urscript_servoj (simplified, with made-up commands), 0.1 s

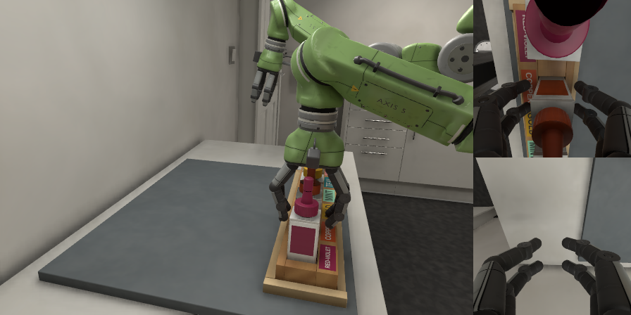R joints 21 11 62 48 130 135 19, 588 -396 207, 23 -9 -97, 3 100 -8, 27, tips 19 -22 147, 18 22 146, -18 22 146, -18 -21 146. L joints -14 -37 79 68 127 140 -40, 411 111 89, 1 -1 -100, 100 -2 1, 60, tips 18 38 147, 18 -38 146, -18 -38 147, -18 38 147. Torso joints 761. Base. Camera 403 651 355, 23 -92 -31, -97 -25 2
right: servoj([0.3714, 0.1920, 1.0778, 0.8357, 2.2611, 2.3607, 0.3357])
right: rq_move(200)
right: set_thumb([0.019, -0.022, 0.147])
right: set_index([0.018, 0.022, 0.146])
right: set_middle([-0.018, 0.022, 0.146])
right: set_ring([-0.018, -0.021, 0.146])
left: servoj([-0.2481, -0.6394, 1.3705, 1.1810, 2.2096, 2.4367, -0.7023])
left: rq_move(134)
left: set_thumb([0.018, 0.038, 0.147])
left: set_index([0.018, -0.038, 0.146])
left: set_middle([-0.018, -0.038, 0.147])
left: set_ring([-0.018, 0.038, 0.147])
set_torso([0.761])
set_base([0.000, 0.000, 0.0000])

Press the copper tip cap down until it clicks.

right: servoj([0.3722, 0.1893, 1.0838, 0.8360, 2.2581, 2.3656, 0.3318])
right: rq_move(199)
right: set_index([0.018, 0.021, 0.146])
right: set_middle([-0.018, 0.021, 0.147])
right: set_ring([-0.018, -0.021, 0.147])
left: servoj([-0.2261, -0.6687, 1.4294, 1.1647, 2.1720, 2.4833, -0.7599])
left: rq_move(133)
left: set_index([0.018, -0.038, 0.147])
set_base([0.000, 0.000, -0.0002])
